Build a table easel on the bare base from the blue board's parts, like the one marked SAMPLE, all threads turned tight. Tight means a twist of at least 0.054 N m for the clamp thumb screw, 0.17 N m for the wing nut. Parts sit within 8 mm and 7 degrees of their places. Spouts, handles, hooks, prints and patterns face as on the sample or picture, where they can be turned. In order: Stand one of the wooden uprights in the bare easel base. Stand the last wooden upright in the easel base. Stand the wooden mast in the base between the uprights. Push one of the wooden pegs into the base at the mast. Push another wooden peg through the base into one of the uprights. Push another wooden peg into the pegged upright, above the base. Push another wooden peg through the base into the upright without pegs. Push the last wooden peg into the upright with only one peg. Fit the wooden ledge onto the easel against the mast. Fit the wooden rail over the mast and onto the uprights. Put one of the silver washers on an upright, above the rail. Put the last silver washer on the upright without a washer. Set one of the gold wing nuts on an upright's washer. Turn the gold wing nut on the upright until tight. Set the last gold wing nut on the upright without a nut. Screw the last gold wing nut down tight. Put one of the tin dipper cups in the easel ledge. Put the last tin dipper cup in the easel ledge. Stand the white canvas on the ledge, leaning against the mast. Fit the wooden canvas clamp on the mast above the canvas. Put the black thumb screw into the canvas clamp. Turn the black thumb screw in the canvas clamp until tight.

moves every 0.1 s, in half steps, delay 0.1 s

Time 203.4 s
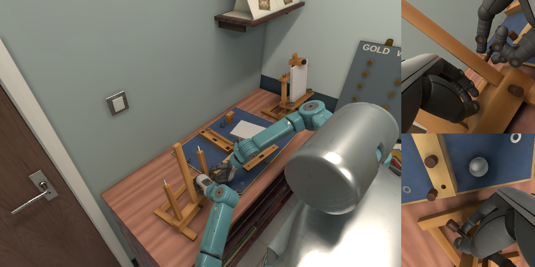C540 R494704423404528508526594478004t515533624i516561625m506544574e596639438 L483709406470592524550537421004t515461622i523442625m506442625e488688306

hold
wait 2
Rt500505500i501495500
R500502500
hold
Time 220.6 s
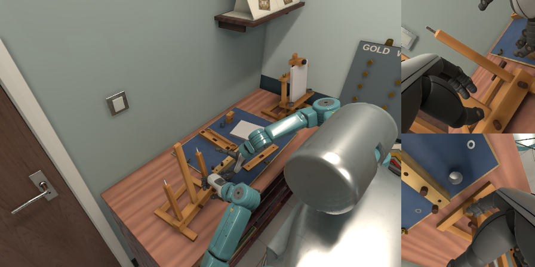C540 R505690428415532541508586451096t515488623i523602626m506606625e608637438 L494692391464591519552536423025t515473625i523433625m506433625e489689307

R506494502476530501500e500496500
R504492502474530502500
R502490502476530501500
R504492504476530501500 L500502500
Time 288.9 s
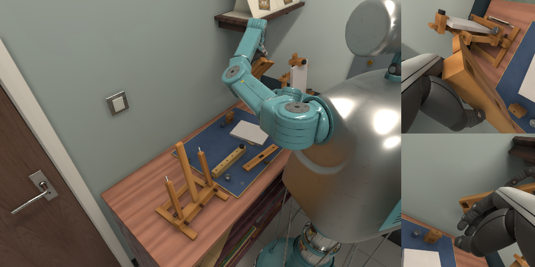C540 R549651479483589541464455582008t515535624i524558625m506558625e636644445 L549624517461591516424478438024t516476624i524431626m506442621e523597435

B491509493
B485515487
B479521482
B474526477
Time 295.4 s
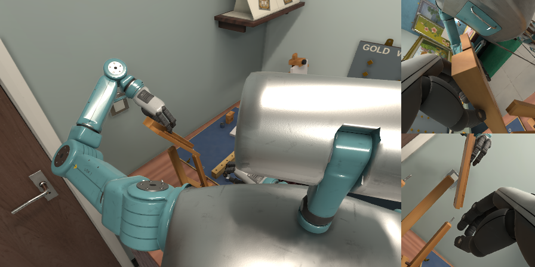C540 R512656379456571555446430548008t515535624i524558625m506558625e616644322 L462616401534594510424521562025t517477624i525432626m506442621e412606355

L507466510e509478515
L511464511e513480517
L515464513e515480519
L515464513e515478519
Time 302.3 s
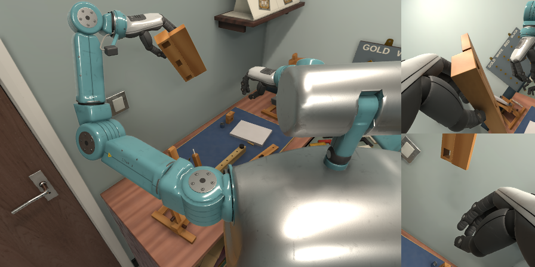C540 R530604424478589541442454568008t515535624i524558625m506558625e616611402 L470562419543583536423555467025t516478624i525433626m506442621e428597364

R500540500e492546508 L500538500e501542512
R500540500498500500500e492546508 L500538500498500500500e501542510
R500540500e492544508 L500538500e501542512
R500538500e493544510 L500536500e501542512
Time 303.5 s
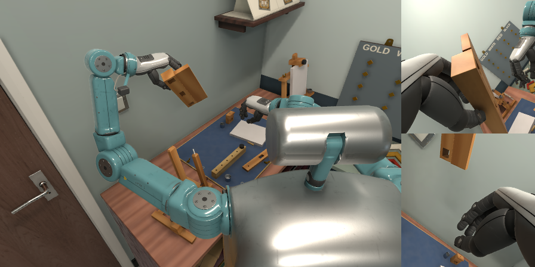C540 R530630424478589540442455568008t515535624i524558625m506558625e612641409 L470588419543583535423554466025t516478624i525433626m506442621e428626371

R500542500e489548513 L500540500e499546514
R500542500e489548513 L500540498e499546512
R500542500e489546513 L500540498e499546512
R500540500e489544513 L500538500e499544512
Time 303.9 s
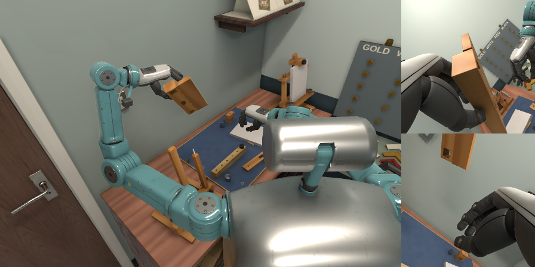C540 R530640425478589540442455568008t515535624i524558625m506558625e610651411 L470597420543583535423554466025t516478624i525433626m506442621e427636374

R500538498e487544515 L500536500e499542514
R500540498e485546515 L500538498e499546514
R500542500e485548515 L500542498t505480495i496521492e499548514
R500540500e485546515 L500540498e499546516
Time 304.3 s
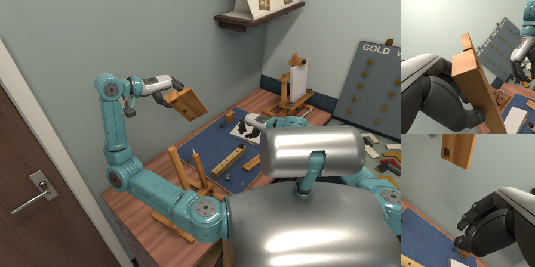C540 R530648424478589540442455568008t515535624i524558625m506558625e607661414 L470605419543583536423554466025t516478624i525433626m506442621e427645377

R500540498e483546515 L500538498e499544516
R500536498e481544515 L500534498e501542518
R500528498e479538515 L500526496e501534520
R502520498e483528511 L500518496502500498500e503524516
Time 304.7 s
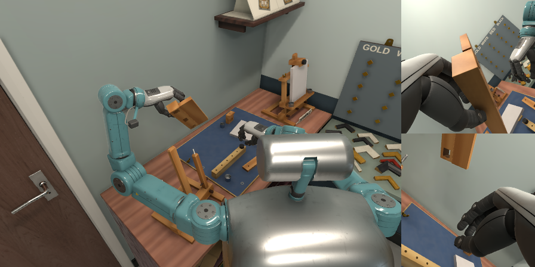C540 R530657424478589540442455568008t515535624i524558625m506558625e604671418 L470614419543583536423554466025t516478624i524433626m506442621e427655380

R502510496502500500500e488518505 L500508496e503516510
Re492508498
hold
hold
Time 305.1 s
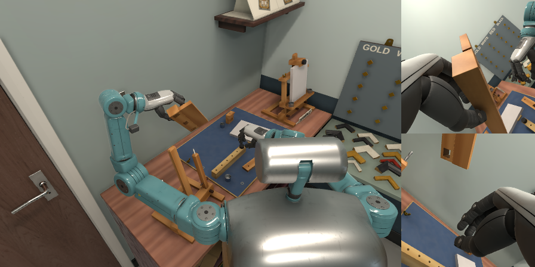C540 R530659424478588541442454568008t515535624i524558625m506558625e601675419 L470616418543583536423555467025t517478624i524433626m506442621e427658382

hold
hold
R500510508496500500500e516496503 L498510508500500502500
R501522520492500498500e532494506 L497524520500498504500
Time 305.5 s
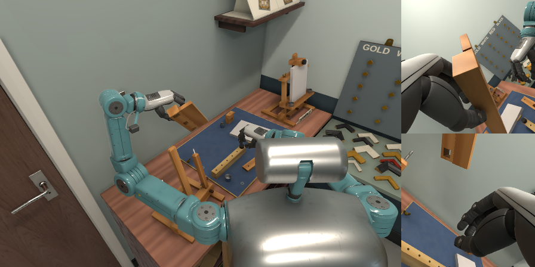C540 R530659424478588541442454568008t515535624i524558625m506558625e601675419 L470616418543583536423555466025t517478624i524433626m506442621e427659382

R502540540488502499500e550500505 L495544542500494506500
R501558554482502499500e560504502 L489560559500492508500t503479495i497520493
R504570564476502497500e568500500 L488570569499492510500
R506568568474502498500e556502499 L486574571499492510500
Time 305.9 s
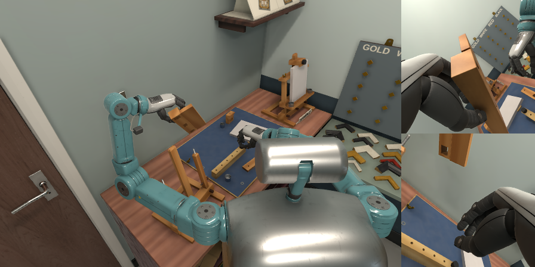C540 R531667431479592533443461572008t515535624i524558625m506558625e610675420 L469625426538584538422551464025t517479624i524433626m506442621e427664382

R508544564480504497500e532502498 L486576573499492510500
R507518552484504497500 L486578573501492510500
R506502530492502496500 L488576573501490510500
L490576573501490510500
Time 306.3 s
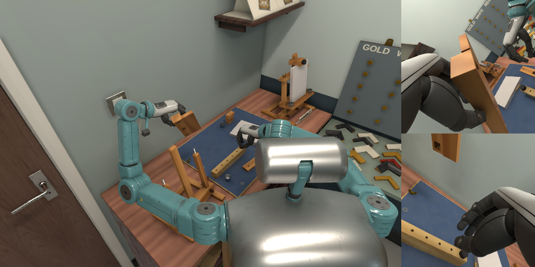C540 R532677443482597519444475579008t515535624i524558625m506558625e617674420 L465641442529587539421545459025t516479624i524433626m506442621e428671382

L500572572501496512500
L514566573503502514500
L534560574507508518500
L549554575509514519500
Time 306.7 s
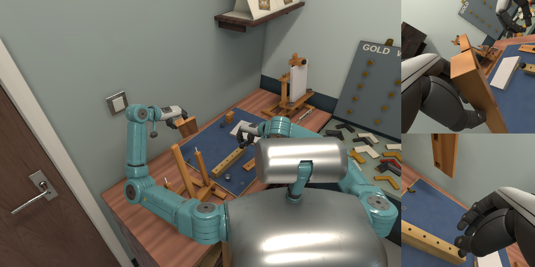C540 R532677444483597518444476579008t515535624i524558625m506558625e617674420 L465657458521589540418538457025t516479624i524433626m506442621e431677386

L557552575511518519500
L558550573511518519500
L558552573511518519500
L559550575511518517500
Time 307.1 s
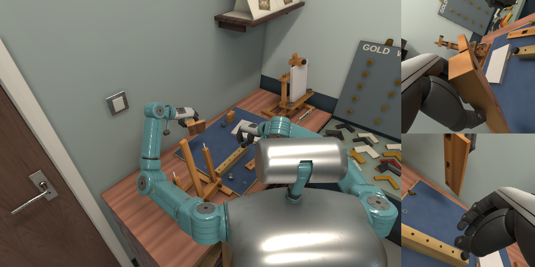C540 R532677444483597518444476579008t515535624i524558625m506558625e617674420 L476669473513589544409528469025t516479624i524433626m506442621e440679396

L556550573509518517500
L554546567509516517500
L543534550507512514500
L528520532506508508500
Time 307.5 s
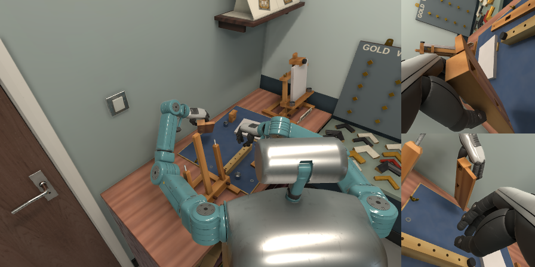C540 R532677444483597518444476579008t515535624i524558625m506558625e617674420 L487680489507587549403517483025t516479624i524433626m506442621e452678405

L513508515
hold
L504496500500500500500
hold
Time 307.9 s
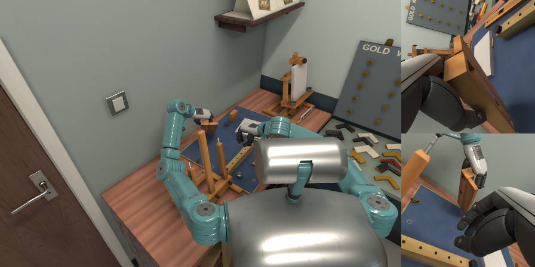C540 R532677444483597518444476579008t515535624i524558625m506558625e617674420 L490684493505586551402514487025t516479624i524433626m506442621e456678407

Lt502479495
L502496500
hold
R502502504
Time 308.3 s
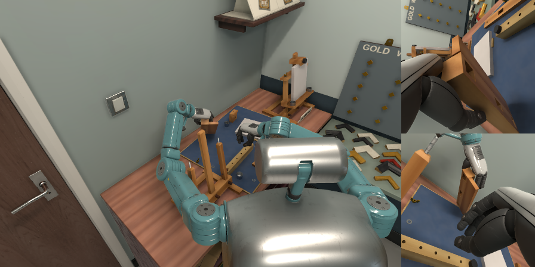C540 R532677444483597518444476579008t515535624i524558625m506558625e617674420 L490683493505586551402514487025t515478624i524433626m506442621e456678408

hold
hold
hold
R502500500 L502498504
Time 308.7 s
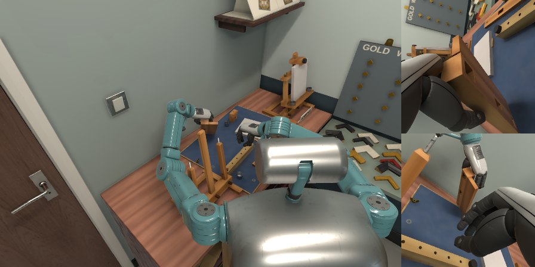C540 R532677444483597518444476579008t515535624i524558625m506558625e617674420 L490683493505586551402514487025t514478624i524433626m506442621e456678408

L500500508500498498500
L501506514500498496500
L501508518500496496500
L501506516
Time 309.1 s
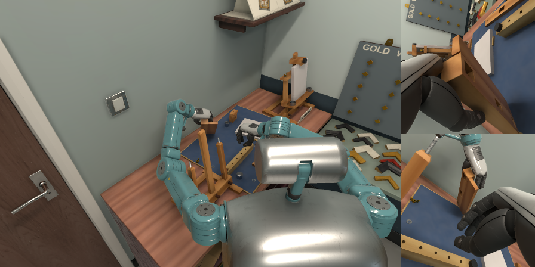C540 R532677444483597518444476579008t515535624i524558625m506558625e617674420 L490684495505586551402514486025t514478624i524433626m506442621e457677408

R502500502 L501504512500498498500
L502506506t505479495
L504508500
L503512488
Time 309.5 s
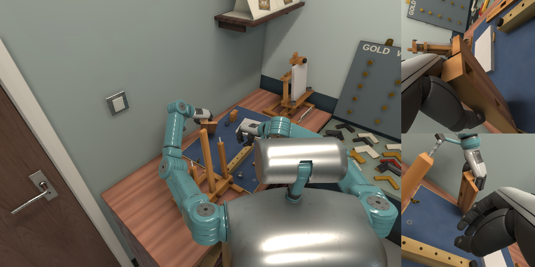C540 R532677444483597518444476579008t515535624i524558625m506558625e617674420 L489686497506586551402516484025t514478624i524433626m506442621e458677409

L501514478
L500520470
L500524466
L500530464
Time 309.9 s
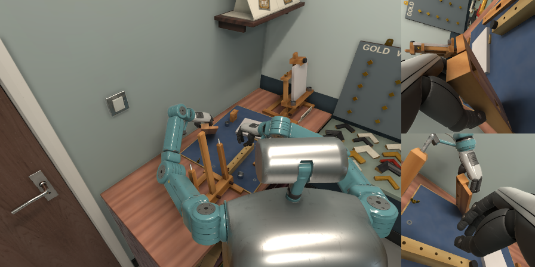C540 R533677444483597518444476579008t515535624i524558625m506558625e618674420 L490690493506586551402516484025t515478624i524433626m506442621e455682406

L500532464
L500538466
L500540468
L500540474
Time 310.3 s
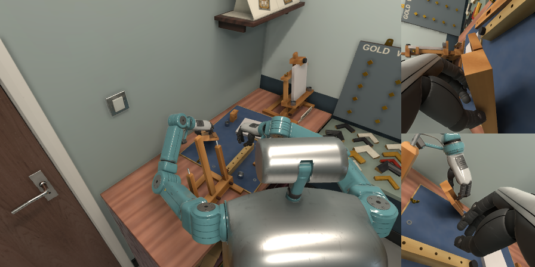C540 R533677445483597518444476579008t515535624i524558625m506558625e618674420 L490697486506586551403516484025t515478624i524433626m506442621e450690399

L499538478
L499538482
L499536484
L499534488
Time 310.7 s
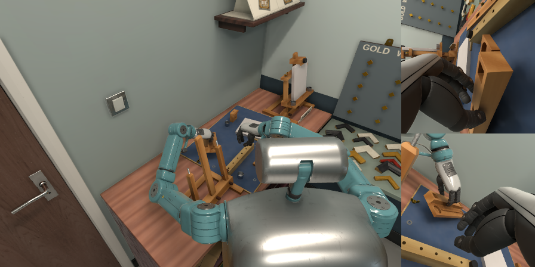C540 R533677444483597518444476579008t515535624i524558625m506558625e618674420 L490706481506586551403516484025t515478624i524433626m506442621e447696394

L501530490
L502526492
L500522494
L500516496
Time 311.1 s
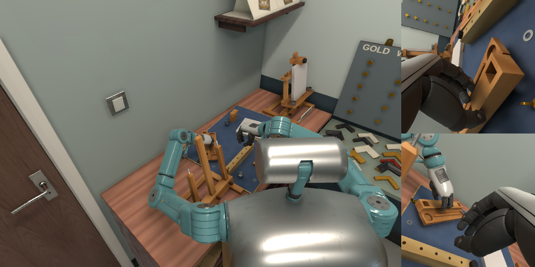C540 R533677445483597518444476579008t515535624i524558625m506558625e618674420 L490713479506586551403516484025t515478624i524433626m506442621e446700390

L500510498
Le494498498
hold
hold
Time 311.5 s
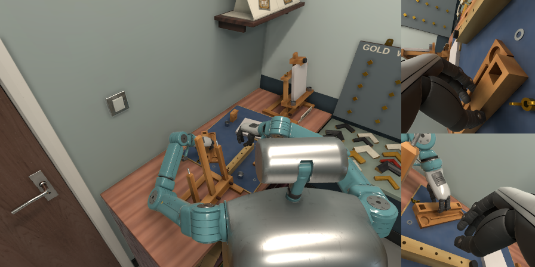C540 R533677445483597518444476579008t515535624i524558625m506558625e618674420 L490715478506586551403516484025t515478624i524433626m506442621e446701389

hold
hold
hold
L500498498
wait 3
R512504507500500498500t500494500i500506500m500506500 Lt502489498i498510497
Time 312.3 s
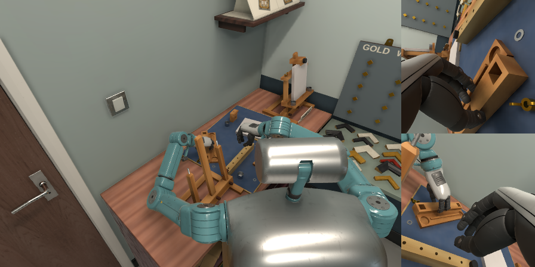C540 R533677445483597518444476579008t515535624i524558625m506558625e617674420 L490715478506586551403516484025t515478624i524433626m506442621e445701389

R527508518502498494500t500488500i500512500m500512500 L500498500t500499500i500501500
R550512535503494490500t500483500i500517500m500517500 L502496500t500501500i500499500m500499500
R571516548505490488500t500485500i500515500m500515500 Lt500502500i500499500m500498500
R584520557505488484500m500509500 Lt500502500i500498500m500497501
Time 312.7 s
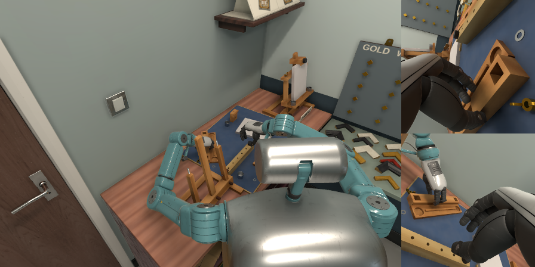C540 R540679450488597519440477577034t515523624i524572625m506572625e622675419 L490715478506586551403516484028t515480624i524432626m506442621e445701389

R588522559505488482500 Lt500502500i500497500m500496501
R588524559505488484500 Lt500507500i500490499m500487502
R590524559505488484500 L500500498t500507500i500490499m500483502
R590526557505490484500 L500494496t500504500m500485502
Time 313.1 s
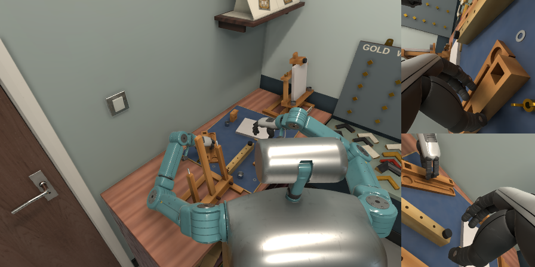C540 R559684462497598522431482570047t515516624i524578625m506578625e636676416 L490715478506586551403516484039t515484625i524426626m506434623e445701389

R589526555505490484500 L499484490t501500500
R589526555505488484500e545496477 L497470482t500499500m500496501
R589526555507488484500e541494480 L495458476t500499500
R587526553507490484500 L484456471498496498500
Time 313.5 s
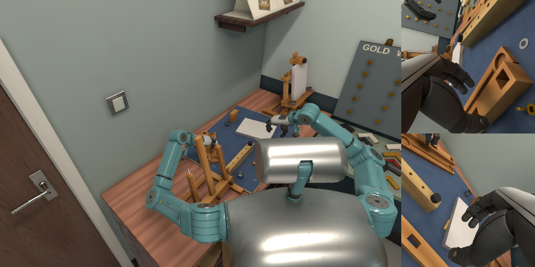C540 R579689474507596526424489563047t515516624i524578625m506578625e646677411 L490710475506586551403516484050t515486624i524420625m506422625e444700389

R581526549505490484500 L468460470498492496500
R560518536503492488500 L440468472496486494500
R537510522502496494500 L424478474494482494500
R519506511502498496500 L435488482496484494500
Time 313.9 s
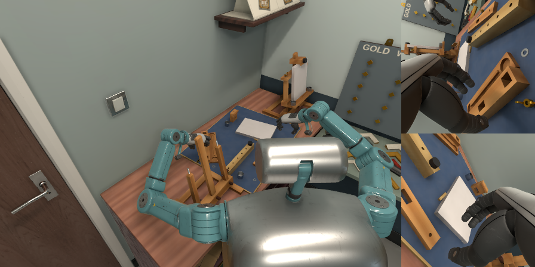C540 R594694483514595529419494558047t515516624i524578625m506578625e652676408 L480702469504587549405518476050t515486624i524420625m506421625e438697384

L457494489496490496500
L480496495498494498500
hold
hold
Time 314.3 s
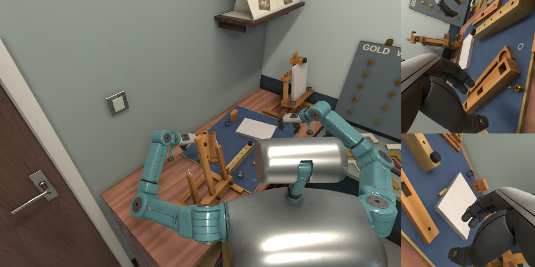C540 R596694484515594530418495558047t515516624i524578625m506578625e652677408 L473701467503588548407520469050t515486624i524420625m506421625e433695379

hold
L500500500
hold
R498498498
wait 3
B498503505
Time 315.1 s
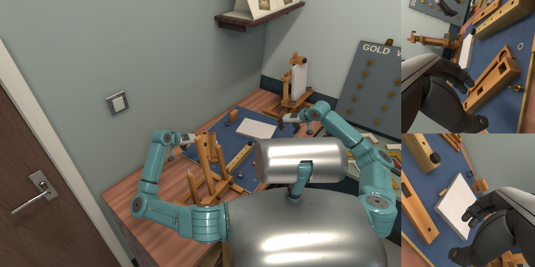C540 R596694484515594530418495558047t515516624i524578625m506578625e652676408 L473701467503588548407520469050t515486624i524420625m506421625e433695379

B494509519
B489516536
B486521547
B487520545
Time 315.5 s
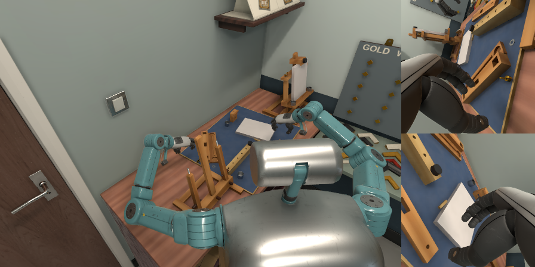C540 R583694484513594531415495553047t515516624i524578625m506578625e643676411 L461701460500588548409520464050t515486624i524420625m506421625e426695369

R500500500 B491514532
B496506514
L504500502
B500500500
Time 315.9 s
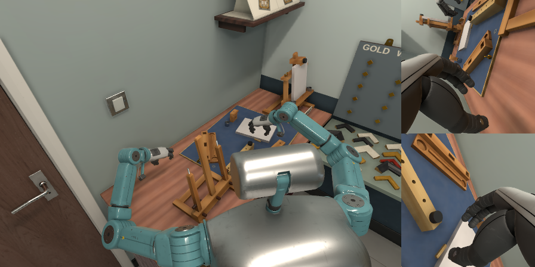C540 R559694481511594532410495544047t515516624i524578625m506578625e627676415 L440701445496588548413520455050t515486624i524420625m506421625e415695352

B500501503
B499502506
B498503508
B497504509
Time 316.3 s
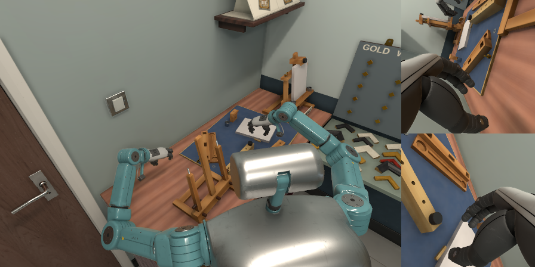C540 R557694481510594532410495544047t515516624i524578625m506578625e626676415 L439701444495588548413520455050t515486624i524420625m506421625e414695351

B497505511
B496506512
B496506513
B496506514
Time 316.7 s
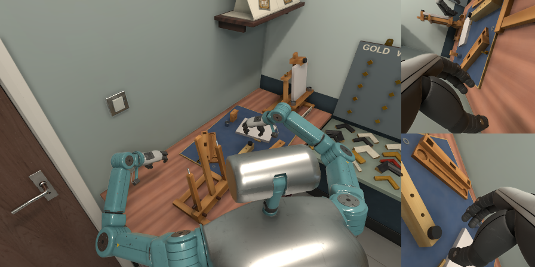C540 R550694480509594532409495541047t515516624i524578625m506578625e620676416 L433701439494588547415520452050t515486624i524420625m506421625e411695345

B496507515
B496507516
B496507516
B495508516
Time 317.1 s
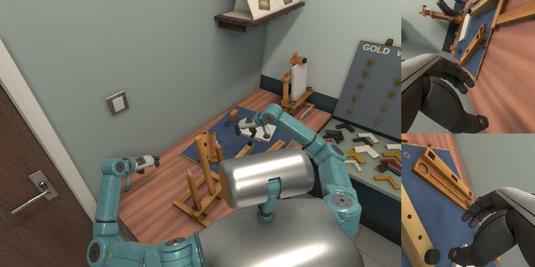C540 R539694478508594533407495536047t515516624i524578625m506578625e613676417 L424701432492588547417520448050t515486624i524420625m506421625e407695336

B495508517
B495508518
B495507518
B495507517
